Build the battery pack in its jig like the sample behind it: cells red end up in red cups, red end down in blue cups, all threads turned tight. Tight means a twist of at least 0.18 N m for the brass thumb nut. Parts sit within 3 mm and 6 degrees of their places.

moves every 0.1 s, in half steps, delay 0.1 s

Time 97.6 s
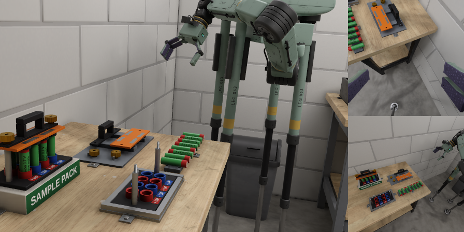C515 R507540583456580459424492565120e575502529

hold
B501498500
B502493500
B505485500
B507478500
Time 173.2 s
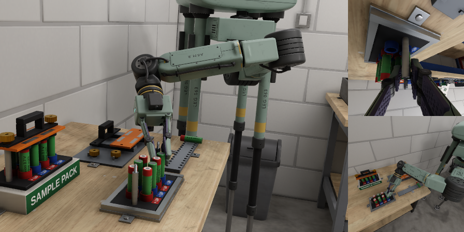C515 R499576444520562424597499524017e575519496

R500494500
R500482500
R504466506504498504500
R509452514508494508500
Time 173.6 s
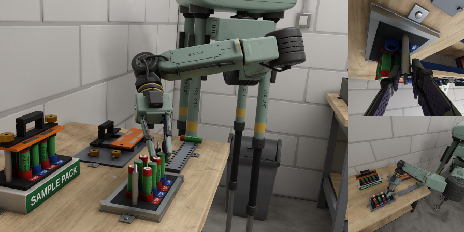C515 R499574444520563424597499524020e575518496

R518456531517488515500
R529472552528480526500
R542492574538472538500e571524508
R554506595547466545500e589548509
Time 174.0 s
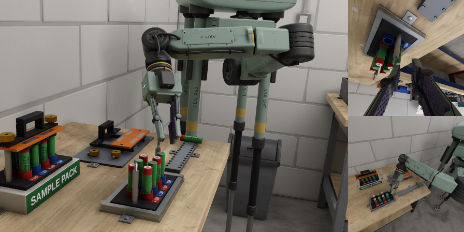C515 R504566453516576438593509536020e582515498

R562508605553460551500e605552520
R567510610557458555500e623538541
R565514612559458557500e631558554
R565514612559458557500e628594565
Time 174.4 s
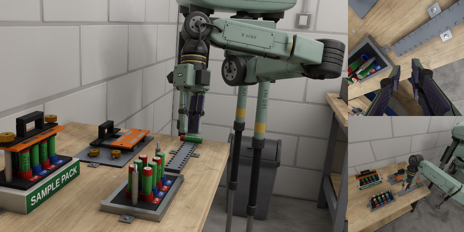C515 R517568475495596473572522566020e605524503

R565516612559458557500
R563516611557460555500
R550520597551464547500
R535526582542470538500
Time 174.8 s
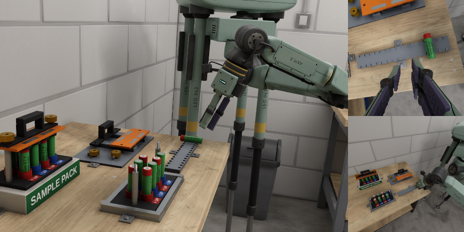C515 R530571499458590505540513591020e632548521

R516528563532480528500
R500526538519490517500
R493522520510496507500
R493516510506498502500
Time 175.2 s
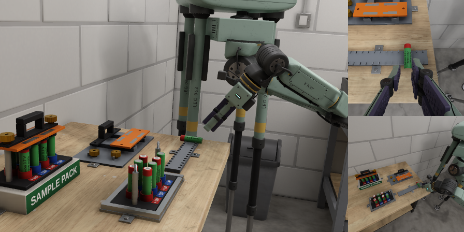C515 R533576510441579515526501597020e641567538

hold
R498502500
hold
hold
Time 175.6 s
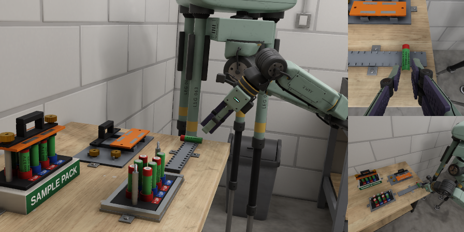C515 R532578511440579516525499597020e641569539

R500502500
R498506500498500500500
R490516503
R482524505
R476528507
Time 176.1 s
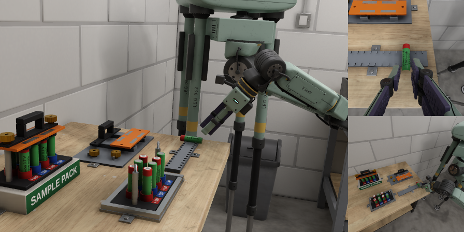C515 R531580511441579516525500597020e640570539

R478528505
R484522503
R490514503
hold
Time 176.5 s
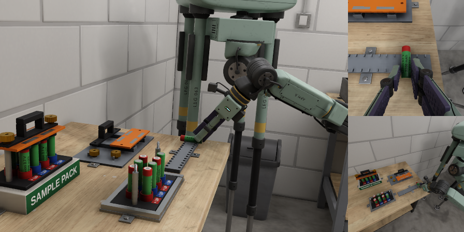C515 R527585512440579516525500597020e639572537

hold
hold
R500500500500500500492
hold
hold
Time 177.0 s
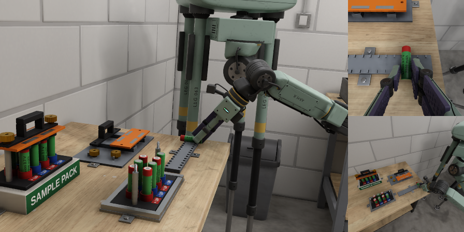C515 R526586512440579516525500597020e638573537

hold
hold
R500500500500500500492
hold
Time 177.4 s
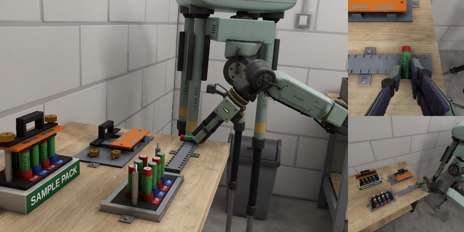C515 R526586512440579516525500597018e638573537

hold
R500492500
R500480500
R498460494498502496500
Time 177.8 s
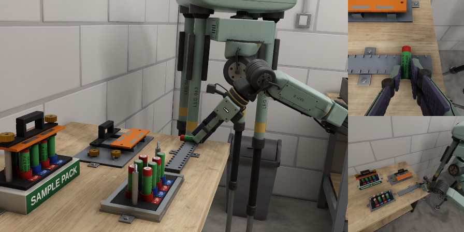C515 R526585512440579515525500597017e638572537

R493440482495502490500
R484434465491506480500
R471444444482510469500
R457452420473514457500
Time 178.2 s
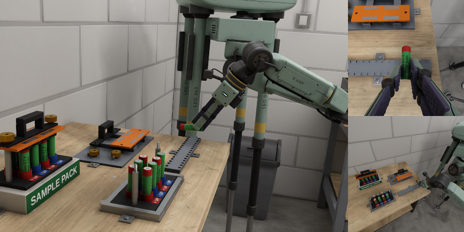C515 R525574508448584514528502596017e635559527

R446454401467516446500
R442458391462518438500
R439460389460518436500
R437460387460520434500
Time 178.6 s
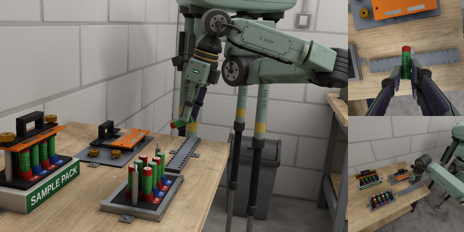C515 R514564488485599498542508591017e609526505

R437462387460520434500
R439466387460520434500
R441470389460520436500
R448478401463518442500
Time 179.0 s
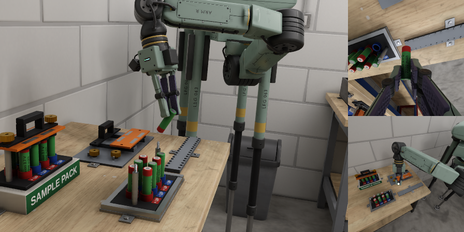C515 R500556464530591470559507581017e570507500

R457488418467516452500
R470512440476514463500
R486546463487508477500
R495574478493504488500
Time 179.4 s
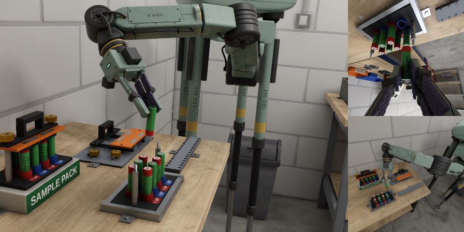C515 R490553447554566448569501573017e544506503

R499582490
R502574498
R502548500
R502526500500500500500
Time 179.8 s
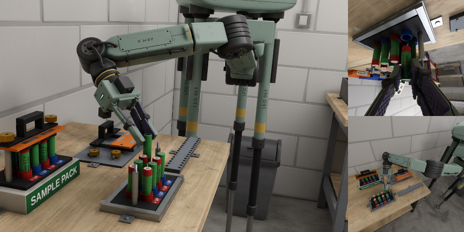C515 R489568445556562445570500572017e541514500

hold
hold
R500500500
hold
R500504500
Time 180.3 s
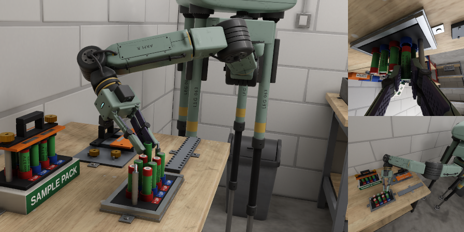C515 R490572445556562445570500572017e541516500

R502506500498500502500
R502510498
R502510498
R500512500
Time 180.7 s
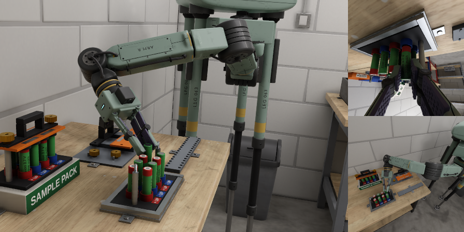C515 R490573444556562445570501571017e541516499

R500512502
R500512500
R500510500
R500508500
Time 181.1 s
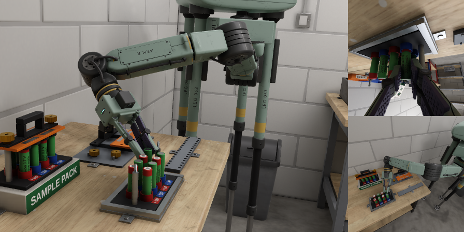C515 R490576444556562445570501572017e541518499

hold
hold
R500500500500500500510
R500500500500500500503
